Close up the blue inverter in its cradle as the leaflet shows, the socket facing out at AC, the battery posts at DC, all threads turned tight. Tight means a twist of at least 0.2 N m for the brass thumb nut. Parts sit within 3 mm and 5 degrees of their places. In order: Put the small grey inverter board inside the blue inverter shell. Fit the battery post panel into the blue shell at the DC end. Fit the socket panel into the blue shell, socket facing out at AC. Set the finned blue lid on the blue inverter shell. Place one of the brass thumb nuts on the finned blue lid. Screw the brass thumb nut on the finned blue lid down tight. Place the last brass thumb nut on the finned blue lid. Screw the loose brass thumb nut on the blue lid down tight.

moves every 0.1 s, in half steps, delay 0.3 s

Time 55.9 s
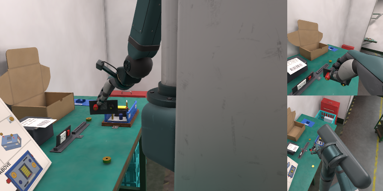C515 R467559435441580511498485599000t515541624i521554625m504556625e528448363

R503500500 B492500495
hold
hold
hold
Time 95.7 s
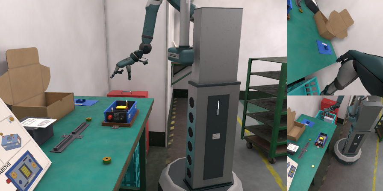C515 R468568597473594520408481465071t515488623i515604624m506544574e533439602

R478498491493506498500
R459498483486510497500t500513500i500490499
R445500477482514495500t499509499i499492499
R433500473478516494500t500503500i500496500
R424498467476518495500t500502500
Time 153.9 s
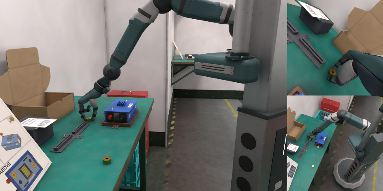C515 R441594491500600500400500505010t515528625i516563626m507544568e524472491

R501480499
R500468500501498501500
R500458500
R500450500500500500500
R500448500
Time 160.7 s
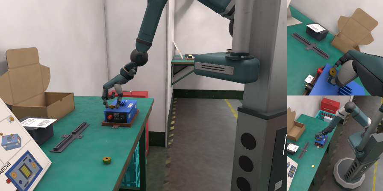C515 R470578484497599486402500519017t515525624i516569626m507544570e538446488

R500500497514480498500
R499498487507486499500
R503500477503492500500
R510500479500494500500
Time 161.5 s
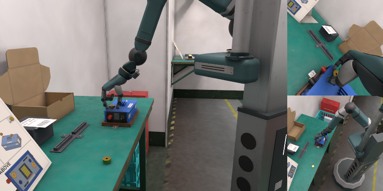C515 R471578480500600500400500497016t515525624i516568626m507544574e538446486

R469500513i500496499
R477500473500494500500
R494500448500490500500
R518498461500492500500t503503500i499501500
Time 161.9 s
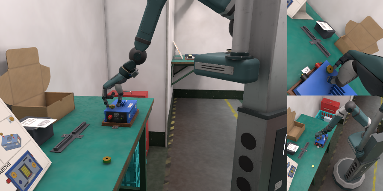C515 R469577487500600500400500502017t515525624i516569626m507544574e538446489

R531498489t504505500
R525500529499506501500t501502500
R506502552499512501500
R482502542i500498500
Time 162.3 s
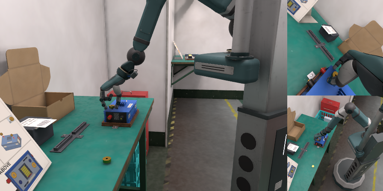C515 R470578480500600501400501497017t515524625i515568625m507544574e538446486

R469500513i500496500
R477500473500494500500i500498500
R496500446500490500500i500499500
R518498458500492500500
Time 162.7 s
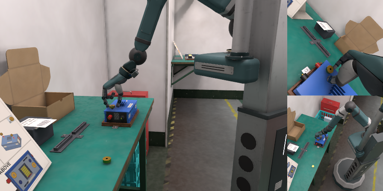C515 R469578487500600500400500502016t516526625i515569626m507544574e538446489

R531498489t504505499
R525500529500506500500t501502500
R507500554500512500500
R482502542i500498499
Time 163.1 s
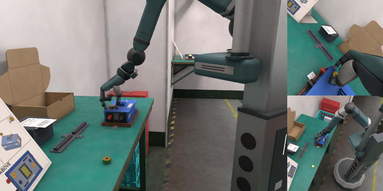C515 R470578479500600500400500497017t515525625i515568626m507544574e538447485

R469502513i500496499
R477500473500494500500i500499500
R496498446500490500500
R518498458500492500500
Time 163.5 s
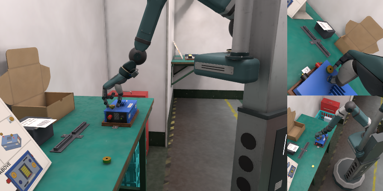C515 R469578487500600500400500502016t515526625i515568626m507544574e538446489

R530498488t504505499
R525500529500506500500t501501499
R507500554500512500500
R482502542500510500500
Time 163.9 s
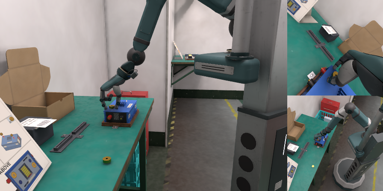C515 R470578479500600500400500497016t515525625i515568626m507544574e538447485

R469502513500502500500i500496499
R477500473500494500500i500499499
R494498448500490500500
R518498458500492500500
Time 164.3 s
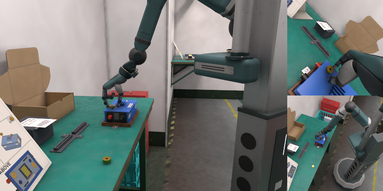C515 R469578487500600500400500502016t515525624i515569626m507544574e538446489

R533500488t504505500
R525500529500506500500m499499501
R506500555500512500500t500501500
R482500542
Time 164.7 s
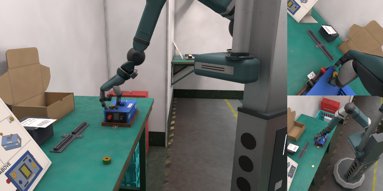C515 R470578479500600500400500497017t515524624i515568625m507544574e538447485

R469500513
R477500473500494500500
R496500446500490500500
R518500458500492500500
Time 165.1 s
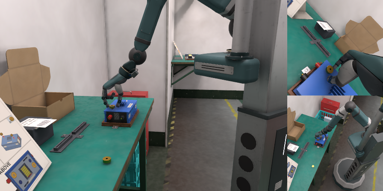C515 R469578487500600500400500502015t515526624i515569625m506543574e538446489

R530500488t505505500
R525500529499506501500t502502500
R507498554499512501500t500501500
R482500542t499500500
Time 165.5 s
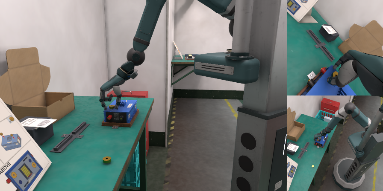C515 R470578479501600500400501497016t514525624i515569625m506543574e538447485

R469502513
R477500473500494500500
R496498446500488500500
R518498458t504502500
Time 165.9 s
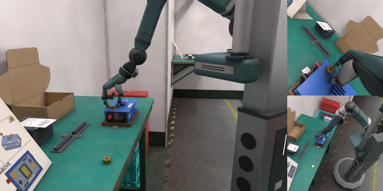C515 R469578487500600500400500502015t515526624i515569625m506543574e538446489

R530500488
R525500529500506500500
R507500554500512500500
R482500542
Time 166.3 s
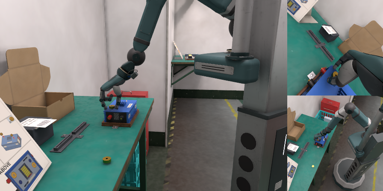C515 R470578479500600500400500497017t515524625i515569625m506543574e538447485

R469500513
R477500473500494500500
R496500446500490500500
R518500458500492500500
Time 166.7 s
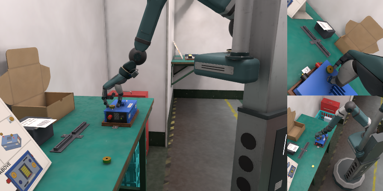C515 R469578487500600500400500502016t515525624i515569625m506543574e538446489

R531500489t504505499
R525500529500506500500
R507498554500512500500t500501500
R483500541t499499500
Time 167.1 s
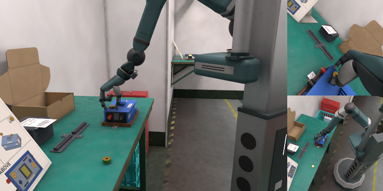C515 R470578479500600500400500497017t515524625i515569625m506543574e537447485

R468500516500504500500
R476500504
R490500501
hold
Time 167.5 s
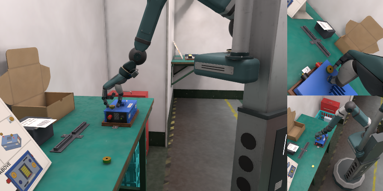C515 R469578487500600500400500502016t515526624i515569625m506543574e538446489

Rt501501500
R499500496500498500500t501502500
R501500469500494500500
R504500446500488500500
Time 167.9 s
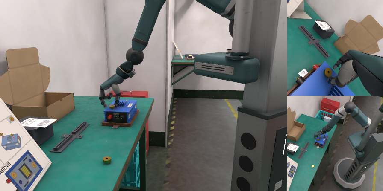C515 R467578487500600500400500503017t515524624i515569625m506543574e537447489

R519500457
R531498487t505506500
R525500529500506500500t502502500
R506500555500512500500t500500501
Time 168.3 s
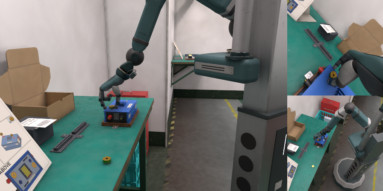C515 R468578480500600500400500497019t513522625i515569625m506543574e537447486

R482502542t499499500
R470502512
R477500473500494500500
R494498448500490500500
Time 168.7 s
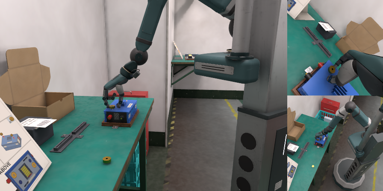C515 R471578486500600500400500502016t516526625i515570625m506543574e538446488

R518498458500492500500
R533500488t505505499
R525500529500506500500t502502500
R506500555499512501500
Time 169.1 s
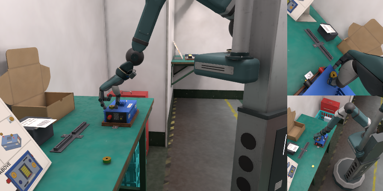C515 R468578480500600500400500497019t513522625i515569625m506543574e537447486

R482500542500510500500t499500500
R469500513500502500500
R475500471500494500500
R496500446500488500500
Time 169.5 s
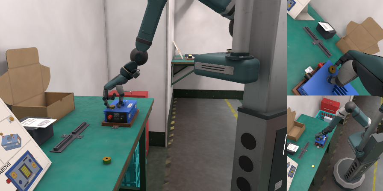C515 R471578486500600500400500502016t516526624i515570625m506543574e538446488

R519500459t504502500
R531500489t505505500
R525500529500506500500t502502500
R506498552500512500500t500501500
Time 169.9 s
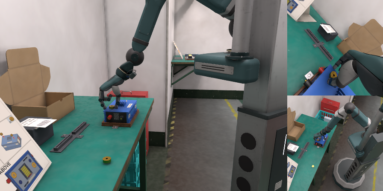C515 R468578480500600500400500497019t513522624i515569625m506543574e537447486

R483500541
R469502513
R475500474500494500500
R494498448500488500500
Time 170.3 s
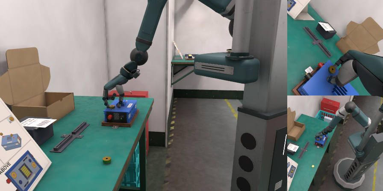C515 R471578486500600500400500502016t515526624i515570625m506543574e538446488

R518498458
R533500488t505505499
R525500529500506500500t502502500
R506500552500512500500
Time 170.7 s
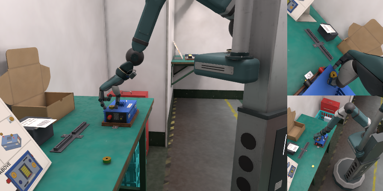C515 R468578480500600500400500497019t513522625i515569625m506543574e537447486

R482502542t499499500
R469500513
R477500473500494500500
R496500446500490500500
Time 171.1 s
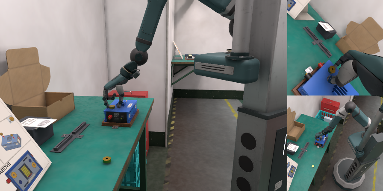C515 R471578486500600500400500502016t516526624i515570625m506543574e538446488

R518500458500492500500t504502500
R531500489
R525500529500506500500t502508499i501494499m500501498
R507500554500512500500t501513497i501488497m501500497
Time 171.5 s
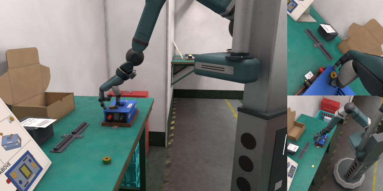C515 R468578480500600500400500497019t513522624i515569625m506543574e537448486

R483500541t501513497i501485497m501500497
R470500512t500508498i501486497m500500497
R477500473500494500500t499491502i499507502m500500502
R491500447500490500500t500489503i498512503
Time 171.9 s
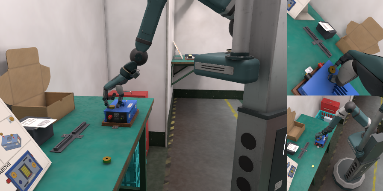C515 R471578486500600500400500502007t516533623i516566625m506543572e538446488

R515500458499492501500t507492502m500500502
R531500487t508499501i500503500m500500502
R526500528500506500500t503502500
R506502552500512500500t500503499
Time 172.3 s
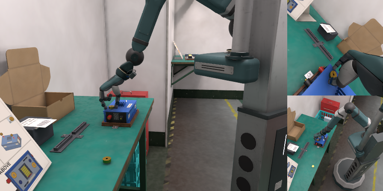C515 R468578480501600500400501497018t512522625i515567626m507543573e537447486

R482502542
R469500513i500495499
R475500474500494500500
R494500448500488500500i499499500
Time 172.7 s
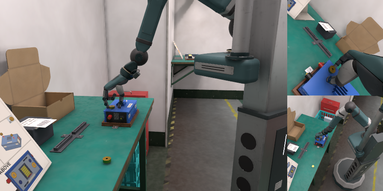C515 R471578486500600500400500502018t516524625i516570626m507543575e538446488

R518500458
R533500488t504505500
R525500529500506500500t501502500
R507500554500512500500
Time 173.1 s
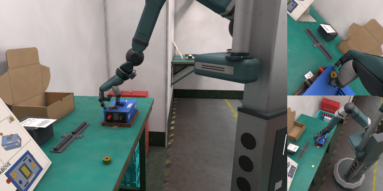C515 R468578480500600500400500497018t514523624i515568625m507543575e537448486

R485502542i500498500
R469502513i501496499
R474500472500494500500
R494500448500488500500
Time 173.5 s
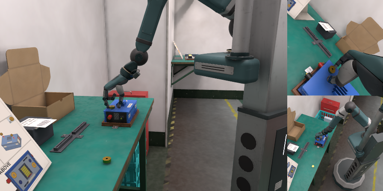C515 R471578486500600500400500502016t516526624i515570626m507543575e538446488

R519500459i500501500
R533500488t504505500
R525500529500506500500t501502500
R504500554500512500500
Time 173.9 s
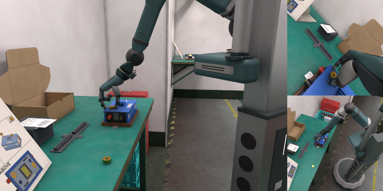C515 R468578480500600500400500497018t513523625i516567625m507543575e537448486

R482502542t500499500i499498500
R469502513i499496500
R477500473500494500500
R494500448500490500500
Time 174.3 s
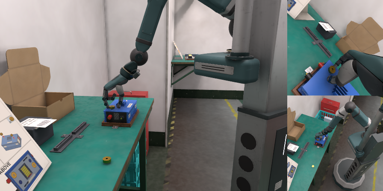C515 R471578486500600500400500502016t515526624i516570625m507543575e538446488

R518500461500492500500
R533500488t505505500
R526502528500506500500t501502500
R507502554500512500500
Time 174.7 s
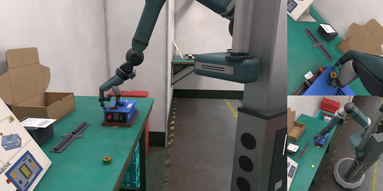C515 R468578480500600500400500497019t513522625i515569626m507543575e537448486

R482502542i501497499
R470502518
R476500504
R490500501
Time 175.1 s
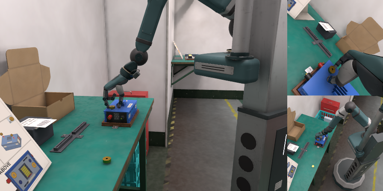C515 R471578486500600500400500502016t515525625i515569626m507543575e538446488

Ri499501500
hold
R499500496t500503499
R499500470500494500500
